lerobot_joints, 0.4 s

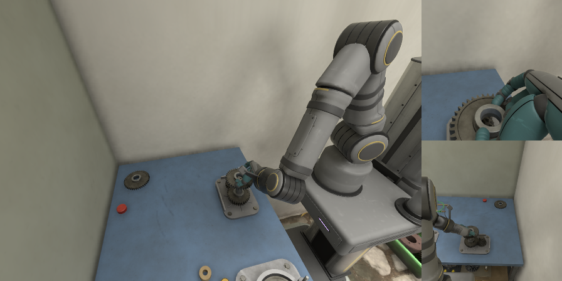R joints 10 18 30 133 118 -72 25, 374 -67 120, 50 -39 -77, -61 -79 0, 19, tips 13 17 91, 14 59 92, 5 38 53. Torso joints 542. Base. Camera 554 322 586, -18 -78 -60, -97 23 -1
{"j1.pos": 9.8, "j2.pos": 18.1, "j3.pos": 29.8, "j4.pos": 133.2, "j5.pos": 117.7, "j6.pos": -72.3, "j7.pos": 25.3, "grip.pos": 24, "thumb_x.pos": 13.4, "thumb_y.pos": 16.8, "thumb_z.pos": 91.1, "index_x.pos": 14.5, "index_y.pos": 59.4, "index_z.pos": 92.2, "middle_x.pos": 5.4, "middle_y.pos": 37.7, "middle_z.pos": 52.9, "t1.pos": 542.0, "forward.pos": 0.0, "left.pos": 0.0, "turn_left.pos": 0.0}

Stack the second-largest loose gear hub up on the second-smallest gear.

{"j1.pos": 9.4, "j2.pos": 19.2, "j3.pos": 29.8, "j4.pos": 133.0, "j5.pos": 118.2, "j6.pos": -72.8, "j7.pos": 26.3, "grip.pos": 5, "thumb_x.pos": 14.7, "thumb_y.pos": 30.8, "thumb_z.pos": 86.0, "index_x.pos": 16.9, "index_y.pos": 43.5, "index_z.pos": 85.1, "middle_x.pos": 5.5, "middle_y.pos": 37.3, "middle_z.pos": 53.1, "t1.pos": 542.1, "forward.pos": 0.0, "left.pos": 0.0, "turn_left.pos": 0.0}
